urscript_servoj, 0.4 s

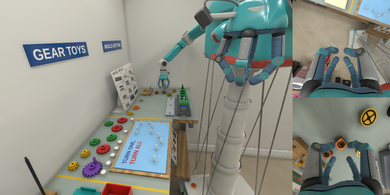R joints 11 75 -51 81 78 -50 -87, 294 -576 67, -1 0 -100, -7 100 0, 45, tips 0 -29 123, 29 0 123, 0 29 123, -29 0 123. L joints 32 100 -29 129 -80 84 -2, 314 414 398, 1 0 -100, 72 -70 0, 21, tips 0 18 123, 18 0 123, 0 -17 123, -17 0 123. Torso joints 652. Base. Camera 510 667 477, -3 -93 -37, -100 6 -7
servoj([0.1984, 1.3049, -0.8932, 1.4170, 1.3690, -0.8658, -1.5151]) # right
rq_move(165) # right
set_thumb([0.000, -0.029, 0.123]) # right
set_index([0.029, 0.000, 0.123]) # right
set_middle([0.000, 0.029, 0.123]) # right
set_ring([-0.029, 0.000, 0.123]) # right
servoj([0.5593, 1.7506, -0.5084, 2.2460, -1.3988, 1.4705, -0.0367]) # left
rq_move(212) # left
set_thumb([0.000, 0.018, 0.123]) # left
set_index([0.018, 0.000, 0.123]) # left
set_middle([0.000, -0.017, 0.123]) # left
set_ring([-0.017, 0.000, 0.123]) # left
set_torso([0.652])
set_base([0.000, 0.000, 0.0000])

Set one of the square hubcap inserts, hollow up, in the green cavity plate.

servoj([0.2004, 1.2838, -0.8971, 1.3896, 1.3623, -0.8598, -1.5242]) # right
rq_move(164) # right
servoj([0.5603, 1.7491, -0.5085, 2.2458, -1.3992, 1.4720, -0.0359]) # left
rq_move(211) # left
set_thumb([0.000, 0.018, 0.122]) # left
set_middle([0.000, -0.017, 0.122]) # left
set_ring([-0.018, 0.000, 0.123]) # left
set_base([0.000, 0.000, 0.0005])
